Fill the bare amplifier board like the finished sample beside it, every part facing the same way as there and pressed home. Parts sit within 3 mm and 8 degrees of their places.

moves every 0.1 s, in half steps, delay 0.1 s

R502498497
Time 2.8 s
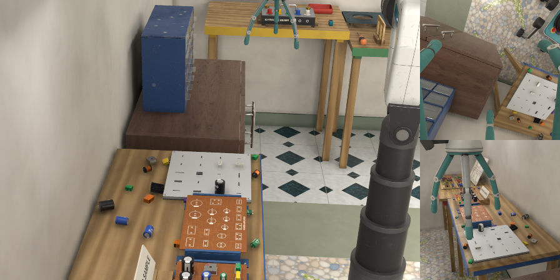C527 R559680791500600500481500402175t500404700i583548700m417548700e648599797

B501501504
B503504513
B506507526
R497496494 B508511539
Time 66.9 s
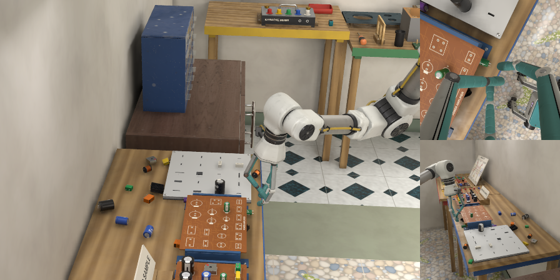C527 R540748646484598513598518487032t500525683i518510700m482510700e633695672

Rt500517485
Rt500511489
Rt500504494
hold
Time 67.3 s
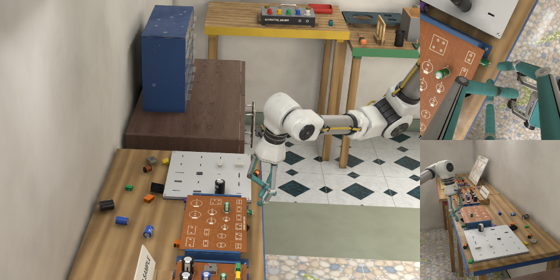C527 R540748646484598513598518487045t500545665i518510700m482510700e633695672

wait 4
R501490498501498498500
R498488499501496498500
R493506501501494498500
R488528500499494497500
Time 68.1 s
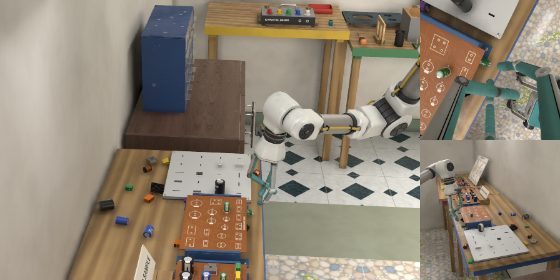C527 R539747646484598513598518488045t500546664i518510700m482510700e632695672

R486540501
R484538500500498500500
R486532501e496502491
R488528500
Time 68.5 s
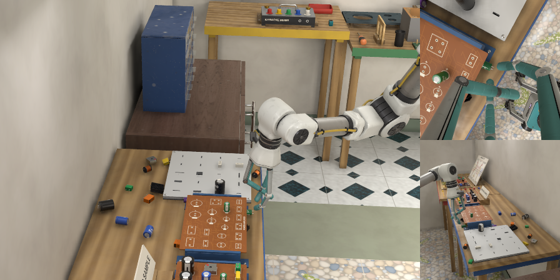C527 R537752646485598512598516491045t500546664i518510700m482510700e631695672

R488524500
R490522501
R493516501
hold
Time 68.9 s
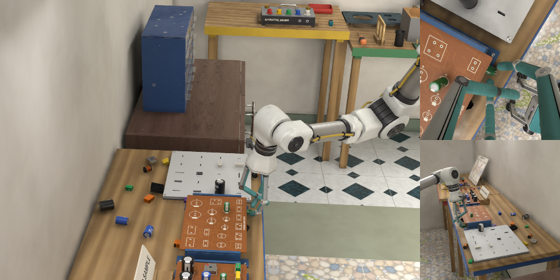C527 R534757646485598513598516491045t500546664i518510700m482510700e630695670

R500502500
hold
hold
hold
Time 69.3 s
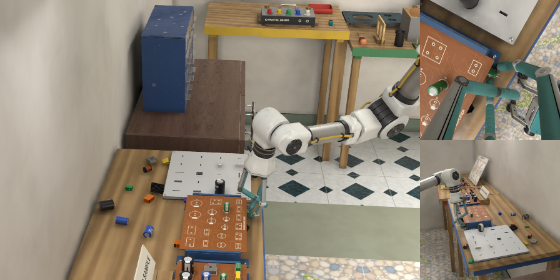C527 R534759646485598513598517491045t500546664i518510700m482510700e630695670

Ri495497501m505497501
Ri496498501m504497501
Ri495497501m505497501
Ri494496499m507496499
Ri493496499m508496499
